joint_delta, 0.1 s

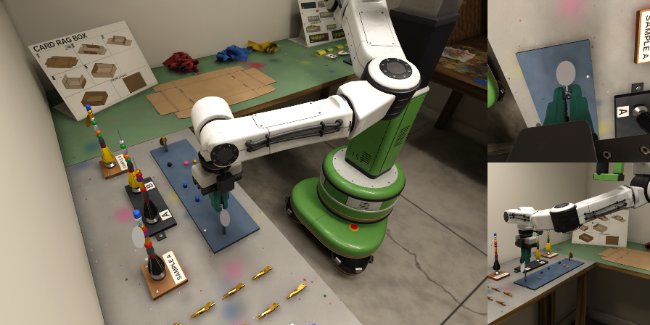R joints -62 73 92 79 -74 -85 -108, 831 168 937, 0 0 -100, 100 0 0, 9. Torso joints 509. Base. Camera 1029 573 1447, -42 -63 -65, -84 55 0

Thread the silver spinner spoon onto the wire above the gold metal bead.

R532528464501478460478491 B500500500
